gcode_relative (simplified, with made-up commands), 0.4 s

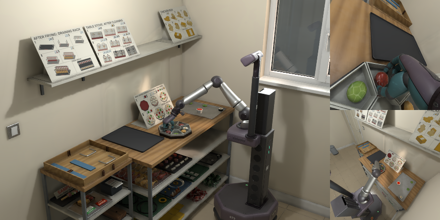R 555 382 39, 0 0 -100, 50 86 0, 27, tips 15 18 124, 15 76 125, 7 44 67, -10 42 59, -22 40 53. Base. Camera -1119 2803 1406, 53 -76 -37, -82 -57 0

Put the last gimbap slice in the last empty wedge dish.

G91 G1 X-5.3 Y-36.3 Z33.4 A-0.1 B0.1 C-6.5 S29.2
M100 (middle) 0.0 0.0 2.6
M100 (ring) 0.1 0.1 1.4
M100 (little) -0.2 0.0 1.6
